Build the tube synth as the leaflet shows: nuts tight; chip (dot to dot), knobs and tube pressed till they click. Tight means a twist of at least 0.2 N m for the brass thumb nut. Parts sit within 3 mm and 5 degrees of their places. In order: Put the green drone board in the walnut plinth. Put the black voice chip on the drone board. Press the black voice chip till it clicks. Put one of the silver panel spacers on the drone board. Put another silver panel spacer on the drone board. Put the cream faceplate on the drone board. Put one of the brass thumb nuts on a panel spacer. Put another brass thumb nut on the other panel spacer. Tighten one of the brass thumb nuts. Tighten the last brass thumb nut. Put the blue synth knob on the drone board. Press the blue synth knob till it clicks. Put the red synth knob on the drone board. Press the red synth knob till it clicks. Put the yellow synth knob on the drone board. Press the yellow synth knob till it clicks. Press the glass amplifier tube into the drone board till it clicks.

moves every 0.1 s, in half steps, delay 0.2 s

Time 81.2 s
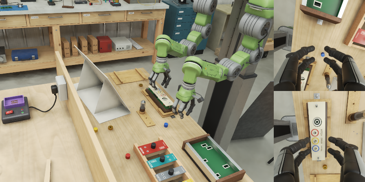C533 R547681554506599488410500457044t518470647i518531647m482530647r482469647e593645615 L571675484500600500423500436024t518520647i518480647m482480647r482521647e631634529

R426526602458500481500t500506499i500493499m500493499r500507499
R434540592462500483500t500500501i500501501m500501501r500499501
R450544570471500487500
R467536549482500491500
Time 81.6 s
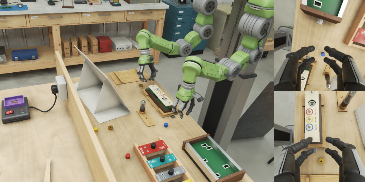C533 R534683573519590461410500457035t518474646i518525646m482524646r482475646e589649627 L571675485500600500423500436024t518520647i518480647m482480647r482521647e631634529

R484520525491500498500
R496506509m500501500
hold
hold
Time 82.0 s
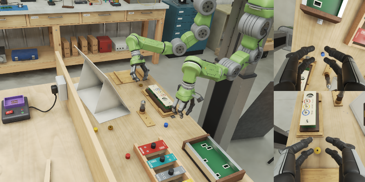C533 R524691586527578444410500457035t518474647i518525647m482525647r482475647e583650631 L571675485500600500423500436024t518520647i518480647m482480647r482521647e631634529

hold
hold
R502500500
hold
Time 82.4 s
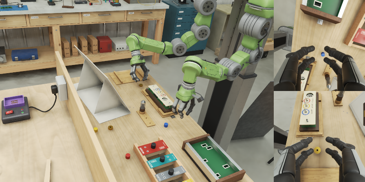C533 R524691586526579444410499457035t518474647i518525647m482525647r482475647e583650631 L571675485500600500423500436024t518520647i518480647m482480647r482521647e631634529

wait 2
R511514502
R517530503502500498500
R515540503
R506536501
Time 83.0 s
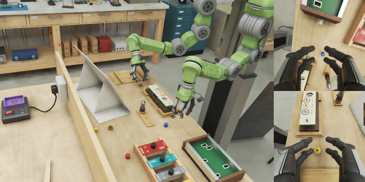C533 R524693586526579444410499457035t518474647i518525647m482525647r482475647e584651631 L571675485500600500423500436024t518520647i518480647m482480647r482521647e631634529

R502524502
hold
hold
hold
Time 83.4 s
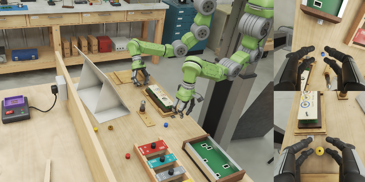C533 R526700586528579445410501457035t518474647i518525647m482525647r482475647e585653631 L571675485500600500423500436024t518520647i518480647m482480647r482521647e631634529

hold
R502498500
Rt500506500i500495500m500495500r500505500
hold
Rt500506500i500495500m500495500r500505500
Rt500506500i500495500m500495500r500505500
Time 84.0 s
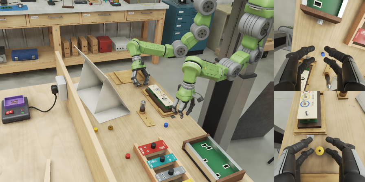C533 R526700586527579445410501457035t518474647i518525647m482525647r482475647e585654631 L571675485500600500423500436024t518520647i518480647m482480647r482521647e631634529

Rt500506500i500495500m500495500r500505500
Rt500506500i500495500m500495500r500505500
Rt500506500i500495500m500500499r500501500
Rt500506500i500495500m500500499
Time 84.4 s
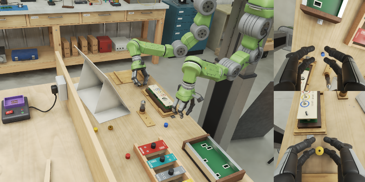C533 R526700586527579445410501457020t518483647i518519647m482519647r482481647e585654631 L571675485500600500423500436024t518520647i518480647m482480647r482521647e631634529

Rt500506500i500495500
Rt500506499i500495500r500500499
Rt500505500i500495500m500500501
Rt500503500i500495500
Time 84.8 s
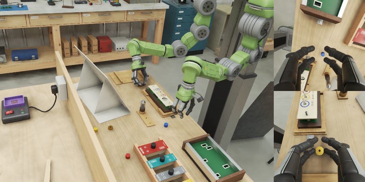C533 R526700586527579445410501457007t518490647i518513647m482519646r482481647e585654631 L571675485500600500423500436024t518520647i518480647m482480647r482521647e631634529

Ri500495500
Rt500502498i500496498m500496498r500503499
R502488500t500506496i500491495m500490496r500509497
R504468497t500504498i500495497m500494498r500506499
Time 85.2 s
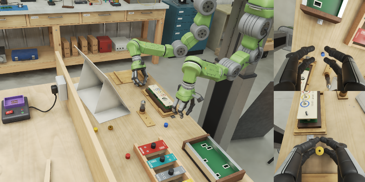C533 R526700586527579445410501457000t518495647i518509647m482520647r482481647e585654631 L571675485500600500423500436024t518520647i518480647m482480647r482521647e631634529

R512446488i500496498r500505499
R527430470m500496499
R542432453
R554446439
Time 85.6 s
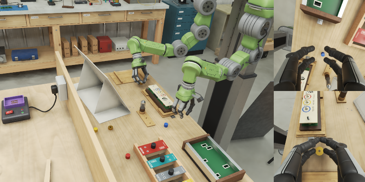C533 R527694585527579445410501457000t518495646i518508646m482518646r482482647e586653631 L571675485500600500423500436024t518520647i518480647m482480647r482521647e631634529

R560464430
R564474427
R557482436t500502499
R544484451e513514492 Le498498498
